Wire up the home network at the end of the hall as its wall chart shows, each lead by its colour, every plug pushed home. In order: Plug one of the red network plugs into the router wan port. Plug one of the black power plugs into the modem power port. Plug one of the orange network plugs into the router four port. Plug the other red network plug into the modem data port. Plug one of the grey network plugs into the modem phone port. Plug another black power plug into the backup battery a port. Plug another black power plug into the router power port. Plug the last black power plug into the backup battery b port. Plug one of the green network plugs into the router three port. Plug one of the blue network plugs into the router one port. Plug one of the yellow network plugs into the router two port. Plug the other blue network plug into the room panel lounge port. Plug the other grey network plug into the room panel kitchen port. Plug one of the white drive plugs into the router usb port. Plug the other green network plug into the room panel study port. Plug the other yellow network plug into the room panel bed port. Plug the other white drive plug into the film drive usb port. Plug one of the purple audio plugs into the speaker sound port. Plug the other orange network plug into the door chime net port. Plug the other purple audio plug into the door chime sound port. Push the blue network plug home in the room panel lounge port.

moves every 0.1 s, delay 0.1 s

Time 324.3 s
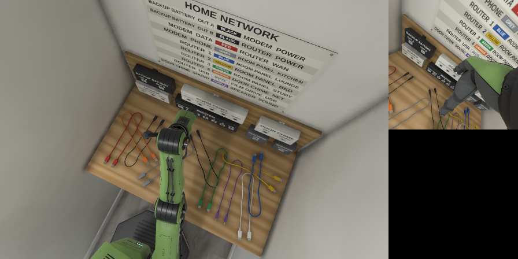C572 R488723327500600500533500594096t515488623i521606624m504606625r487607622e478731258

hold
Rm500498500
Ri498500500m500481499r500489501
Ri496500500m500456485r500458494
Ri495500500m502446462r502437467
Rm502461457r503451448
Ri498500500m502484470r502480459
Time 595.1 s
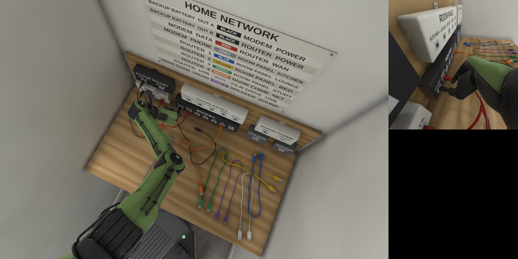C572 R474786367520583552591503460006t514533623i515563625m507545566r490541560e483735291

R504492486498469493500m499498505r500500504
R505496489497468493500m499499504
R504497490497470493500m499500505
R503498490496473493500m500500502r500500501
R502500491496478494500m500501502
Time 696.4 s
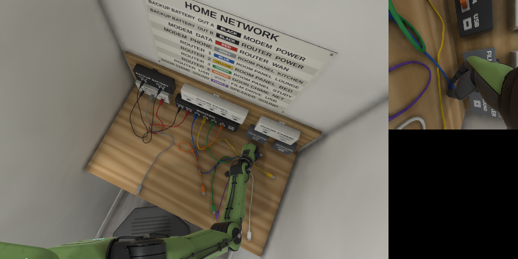C572 R571811322561579502498500600007t515531624i515563626m507543574r490540566e525739235

Rt500504500i501493500
Rt500504500i501492499
Rt501506498i502492497
Rt502517493i503482492m500500497r500500498
Rt503527488i505473487r500500497
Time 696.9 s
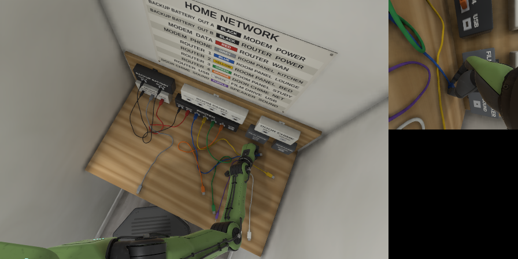C572 R572811323561579502498500600003t515533624i516559625m507543573r490540565e525739235

Ri505475489m500500497r500500497
Rt503526489i505473487m500500497r500500497
Rt504527488i506472486m500500497r500500497
Rm500500497r500500497
Rm500500497r500501497
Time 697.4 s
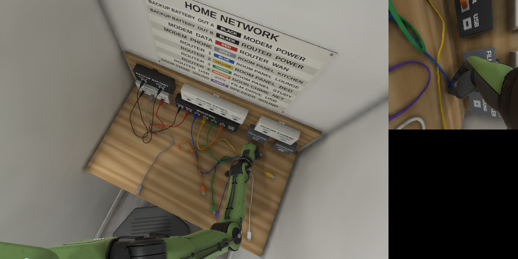C572 R572811322561579502498500600002t515535624i516559625m507544569r490540561e525739235

R499498499
R498491499m500500497r500501497
R496480500500500499500t503522491i504477490m500500497
R491470500501500498500t502513496i503485495m500500497r500501498
R485463501503498499500t502511496i501487495m500501498
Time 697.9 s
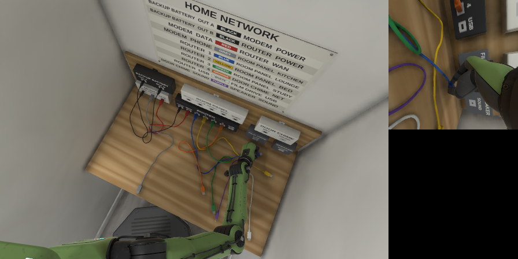C572 R570806322562578501498500600002t515535624i518559626m507544564r490542556e527737233

R475457503508494502500t502512496i499485494r500501499
R465454505512491506500t503516494i502482493
R458455507513489511500t503520493i503480492
R455459508513489516500t503523491i504477490
R453462510512489521500t504526490i505475489
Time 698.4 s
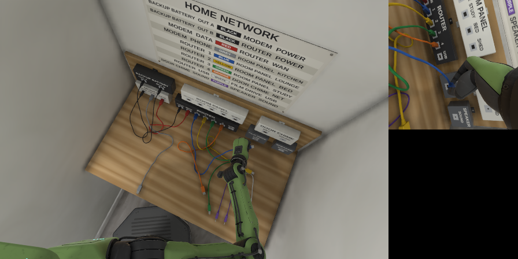C572 R554783326552582523485482597003t515534624i516559625m507545563r490543555e540723223

R457467510510490522500t504528488i505472487
R468474509507493520500i505472487
R477480507504495517500
R481483506503496515500t504526489i505473487
R482483506502496515500t503518494i503481493m500500499
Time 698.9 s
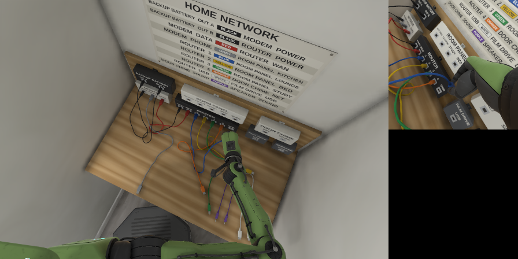C572 R533768331515590540483462591002t515534624i516559625m507545563r490543555e550704225

R483481507501496516500t502512497i502487496
R485481507500496517500t502512496
R487481507499496517500
R490480508498497517500
R492479508498498517500
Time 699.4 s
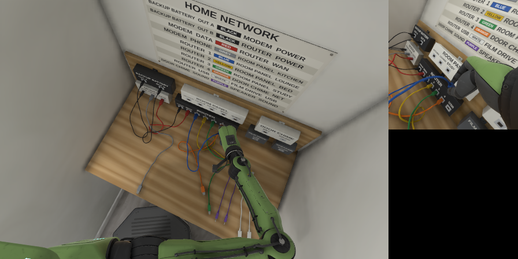C572 R525758335484590540489458590003t515534624i516559626m507545562r490543555e553692231

R494478508497498516500
R496477508497498516500
R498476508496498516500
R500474508495498515500
R501473508495499515500
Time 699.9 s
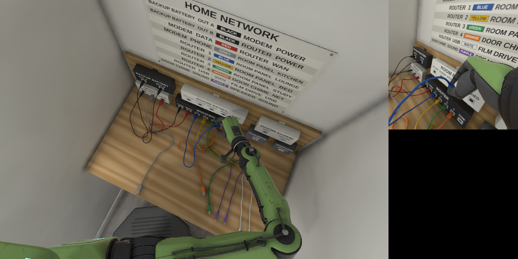C572 R522745339457584532497463593003t515534624i516559626m507545562r490543555e554681237

R503472508495500515500
R505470508494500514500
R506468507493499513500
R505472506494499511500
R503484503497500506500
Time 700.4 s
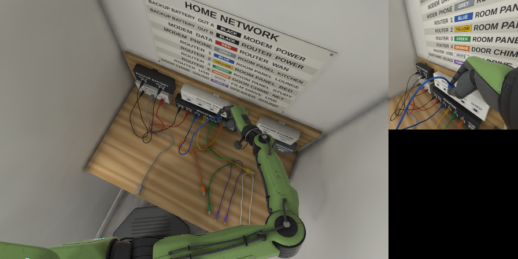C572 R523731342438575524504473596003t515534624i516559626m507545562r490543555e554673241

hold
hold
hold
hold
hold
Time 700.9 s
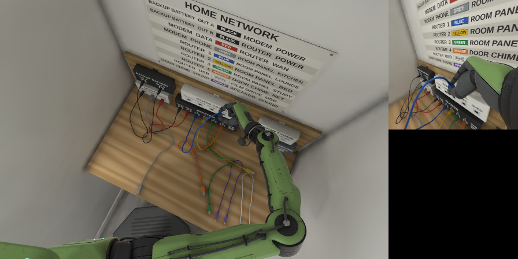C572 R524728342436573523505475597003t515534624i516559626m507545562r490543555e553671242

B494500508
B483500523
R499499498 B470499541
R498497496 B460498555
R498497497500500500500 B452497564
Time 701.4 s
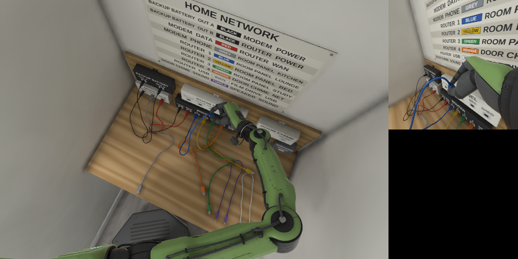C572 R510728341434573516495475597003t515534624i516559626m507545562r490543555e550671244

R499499499 B449497567
B451497565
B457498558
R500501501 B465498546
B477499530
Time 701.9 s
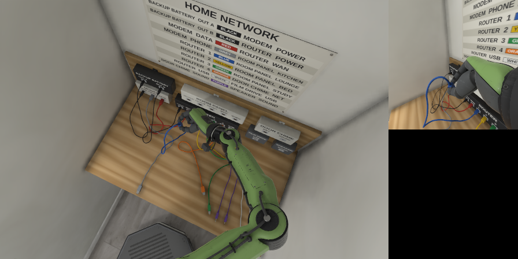C572 R484728332432573502475475593003t515534624i516559626m507545562r490543555e544671246

R500501502 B490500512
R501501503
hold
hold
hold
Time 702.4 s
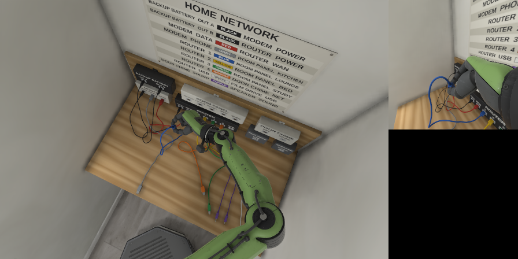C572 R480728331432573499471475593003t515534624i516559626m507545562r490543555e542671246

hold
hold
R500504501e500503500
R500509501e500508500
R500513500e500514500
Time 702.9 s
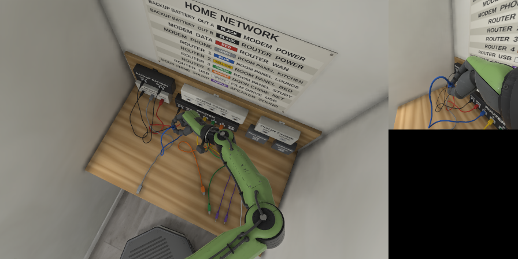C572 R480730330432574499471475592003t515534624i516559626m507545562r490543555e542673246

R499517499e500518500
R499522500e500521500
R500526500e500524499
R500528501e501526499
R500526501e500524499
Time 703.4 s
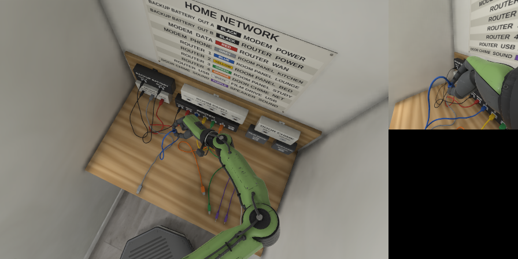C572 R480741330432574499472475593003t515534624i516559626m507545562r490543555e542681246

R499524501e500523500
R499522501e500522500
R499524501e500523500
R499524501e500523500
R499524501e500523500
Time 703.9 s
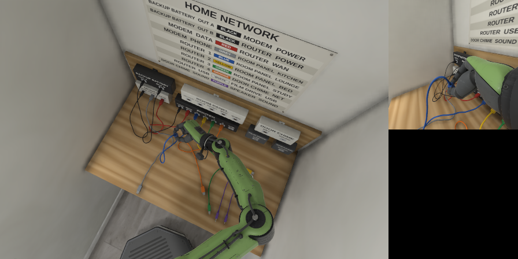C572 R480754330432574500472475593003t515534624i516559626m507545562r490543555e543694246

R499523501e500522500
R499522501e500522500
R499524501e500523500
R500523501e500523500
R500524501e500523500
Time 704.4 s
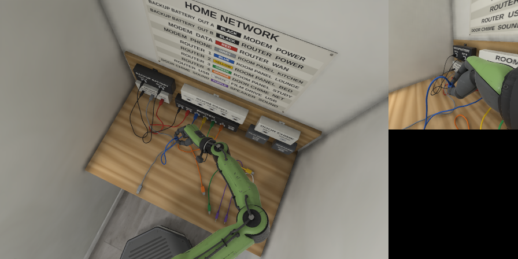C572 R480767330432574499472475593003t515534624i516559626m507545562r490543555e543709246

R500523502e500522500
R499524501e500523500
R499523501e500523500
R499523501e500523500
R499521501e500522500
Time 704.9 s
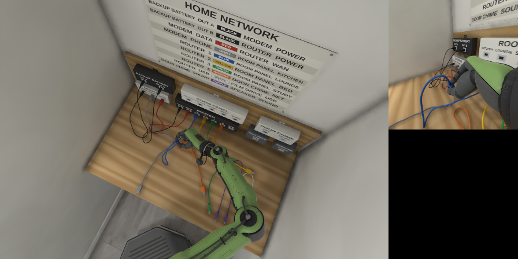C572 R480778330432574500472475593003t515534624i516559626m507545562r490543555e543719246

R499517501e499519501
R500512501e499513501
R500506500
hold
hold
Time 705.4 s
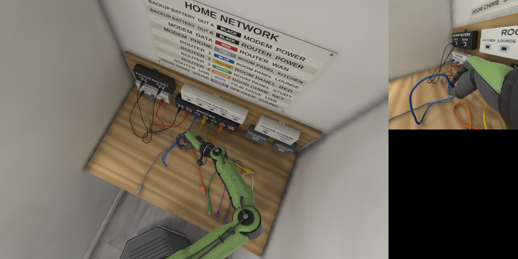C572 R480785330432573499471475592003t515534624i516559626m507545562r490543555e542728247

R502495506503499495500
R505488514507498489500
R508480521510495482500
R510476524513493478500
R510472524515489476500
